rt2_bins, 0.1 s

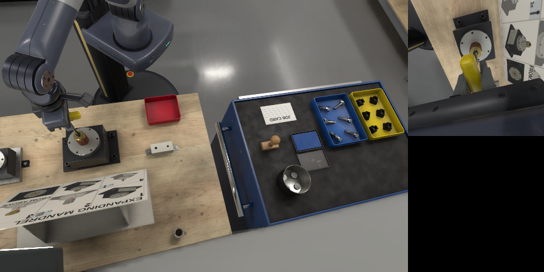R 231 -475 248, 0 0 -100, 75 -66 0, 17. Base. Camera 631 -583 936, -9 39 -92, 84 52 14

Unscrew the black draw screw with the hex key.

0 128 128 128 128 128 88 254 128 128 128
